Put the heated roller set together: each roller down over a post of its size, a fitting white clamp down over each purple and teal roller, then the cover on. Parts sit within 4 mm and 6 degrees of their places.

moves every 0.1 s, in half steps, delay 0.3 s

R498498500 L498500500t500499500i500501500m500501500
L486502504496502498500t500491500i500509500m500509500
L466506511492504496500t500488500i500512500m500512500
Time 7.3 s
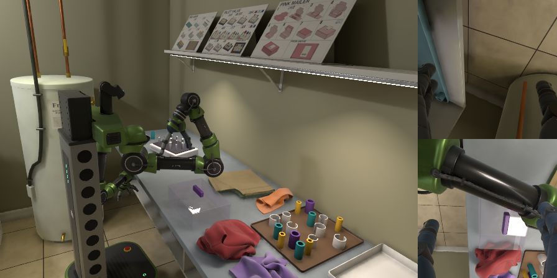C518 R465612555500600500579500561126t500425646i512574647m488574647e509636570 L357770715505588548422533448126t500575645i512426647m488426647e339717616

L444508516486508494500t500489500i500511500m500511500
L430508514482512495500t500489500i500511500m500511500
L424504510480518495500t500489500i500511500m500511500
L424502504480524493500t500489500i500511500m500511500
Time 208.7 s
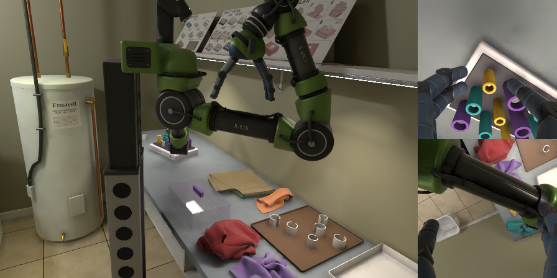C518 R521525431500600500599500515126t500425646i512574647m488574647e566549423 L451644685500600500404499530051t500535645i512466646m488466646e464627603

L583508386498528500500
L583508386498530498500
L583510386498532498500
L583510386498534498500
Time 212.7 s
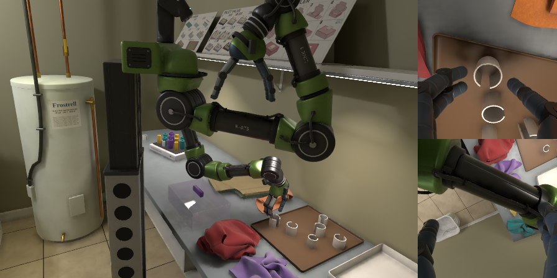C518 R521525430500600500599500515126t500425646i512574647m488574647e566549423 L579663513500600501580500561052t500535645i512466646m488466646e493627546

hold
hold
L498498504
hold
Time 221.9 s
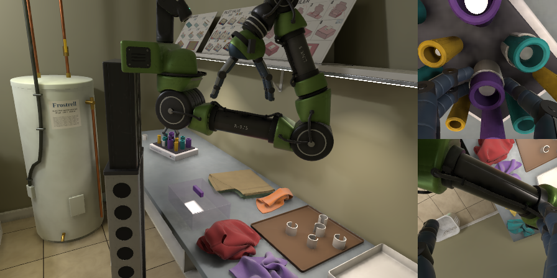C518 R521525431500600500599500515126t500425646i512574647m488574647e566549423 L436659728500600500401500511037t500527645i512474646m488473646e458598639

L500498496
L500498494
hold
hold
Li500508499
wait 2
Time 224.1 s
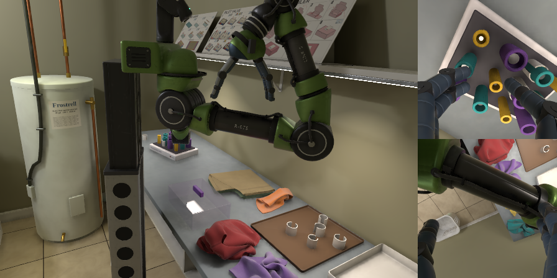C518 R521525431500600500599500515126t500425646i512574647m488574647e566549423 L451643706500600501405499532044t500531645i512470646m488470647e464618619

L579508384498534500500
L579508384498534500500
L579508386498536498500
L579508386498538498500
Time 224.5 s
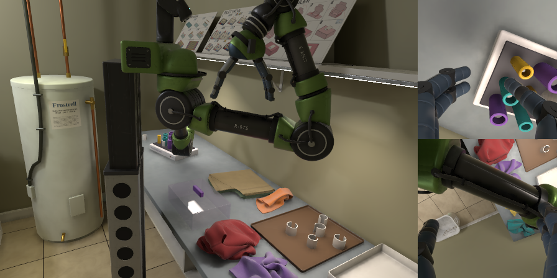C518 R521525431500600500599500515126t500425646i512574647m488574647e566549423 L465644686500600501414499551044t500531645i512470646m488470647e468627600

L577508386498540498500
L577508386498540500500
L577508386498542500500
L577510390498544500500
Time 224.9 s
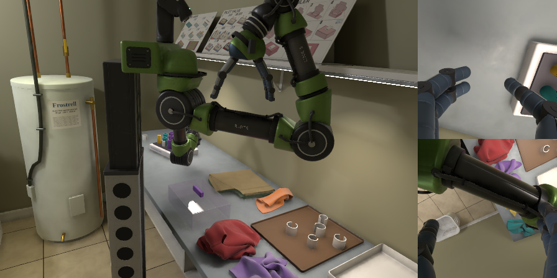C518 R521525431500600500599500515126t500425646i512574647m488574647e566549423 L479646667500600501426499568044t500531645i512470646m488470647e468633583

L573510392498548498500
L569510400498548498500
L565510406500548498500
L559512414500548498500
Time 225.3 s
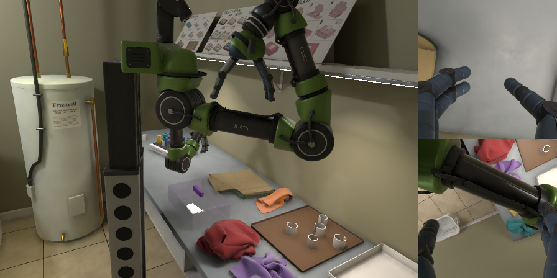C518 R521525431500600500599500515126t500425646i512574647m488574647e566549423 L493647647500600501445499584044t500531645i512470646m488470647e464635568

L556512418498548498500
L552510424498548498500
L550510426498548500500
L550510428498548500500
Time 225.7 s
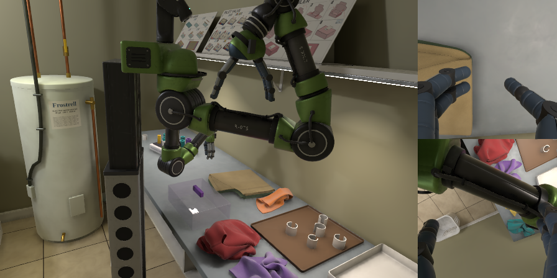C518 R521525431500600500599500515126t500425646i512574647m488574647e566549423 L505648630500600501471499596044t500531645i512470646m488470647e457634559

L550510428498548498500
L550510428498548498500
L548510429500548498500
L548510429500548498500
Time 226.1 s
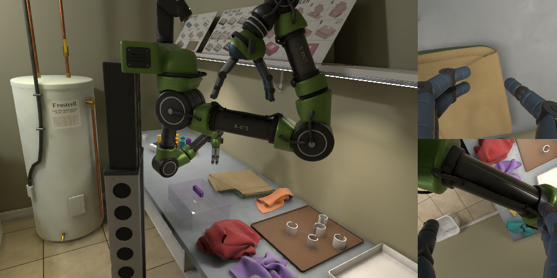C518 R521525431500600500599500515126t500425646i512574647m488574647e566549423 L514650617500600501499499600044t500531645i512470646m488470647e450634557

L546510429498546500500
L548510431498546500500
L548510431498546500500
L548510431498548498500
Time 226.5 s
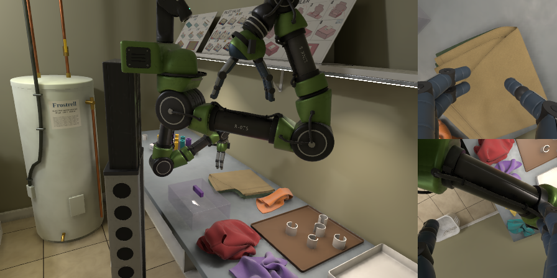C518 R521525431500600500599500515126t500425646i512574647m488574647e566549423 L523652605500600501528499596044t500531645i512470646m488470647e446633558

L548508429498548498500
L550508424498548498500
L554508420498548498500
L557508414500548500500
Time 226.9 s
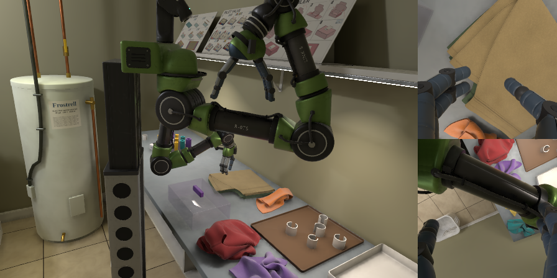C518 R521525431500600500599500515126t500425646i512574647m488574647e566549423 L532654593500600501553500585044t500531645i512470646m488470647e445633561

L561508408500546500500
L565510402498546500500
L571508398498546498500
L573508392498546498500
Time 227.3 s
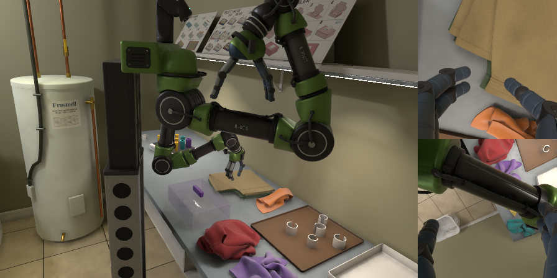C518 R521525431500600500599500515126t500425646i512574647m488574647e566549423 L541655579500600501575500566044t500531645i512470646m488470647e449634564

L575508390498546498500
L575508388498544500500
L577506388498542500500
L577506388498540500500
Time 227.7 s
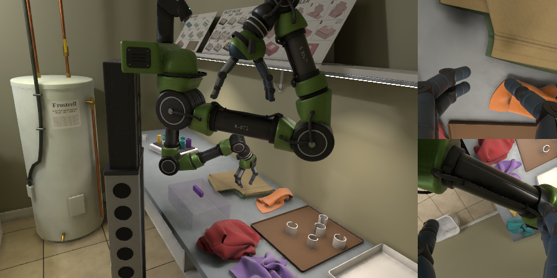C518 R521525431500600500599500515126t500425646i512574647m488574647e566549423 L553657562500600501590500543044t500531645i512470646m488470647e459635565

L577504388498538498500
L577506388498538498500
L577504388498536498500
L577506388498536500500
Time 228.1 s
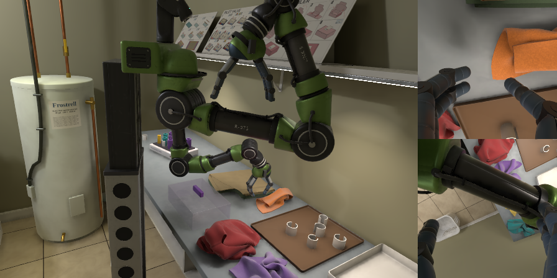C518 R521525430500600500599500515126t500425646i512574647m488574647e566549423 L567658542499600501598500518044t500531645i512470646m488470647e473634561

L577504390498536500500
L577506390498538498500
L577506390498536498500
L577506390498532498500
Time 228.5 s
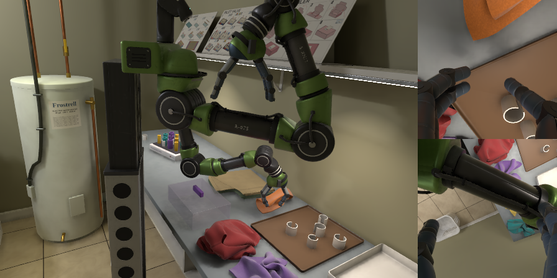C518 R521525430500600500599500515126t500425646i512574647m488574647e566549422 L581660522500600501600500496044t500531645i512470646m488470647e487631554

L577506392498524498500
L575508394498516498500
L571508400
L558506418
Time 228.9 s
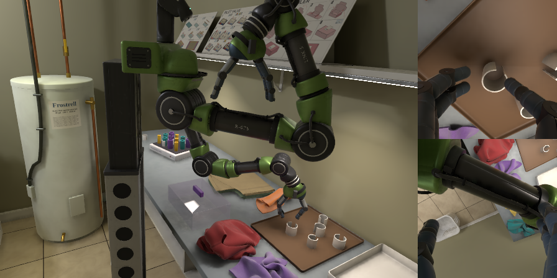C518 R521525430500600500599500515126t500425646i512574647m488574647e566549423 L594661503500600501597501475044t500531645i512470646m488470647e502624545

L542504441
L523500469
hold
hold
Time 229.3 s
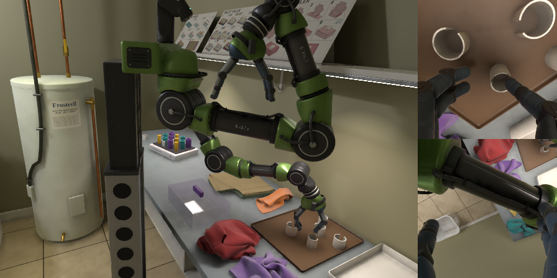C518 R521525430500600500599500515126t500425646i512574647m488574647e566549423 L607663485500600501595501468044t500531645i512470646m488470647e515612533

hold
hold
hold
L498500502
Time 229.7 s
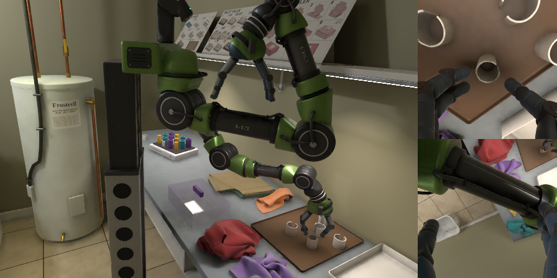C518 R521525430500600500599500515126t500425646i512574647m488574647e567549423 L610663481500600501595500468044t500531645i512470646m488470647e518608531

L500506504
L502518506
L502528508
L502534506498500500500
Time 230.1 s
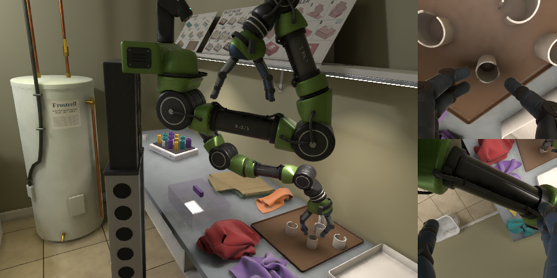C518 R521525430500600500599500515126t500425646i512574647m488574647e566549423 L610663481500600500595500468044t500531645i512470646m488470647e518608531

L500530504
L498520502
L498510500500500500500t500495500i500504500m500505500
L496504502
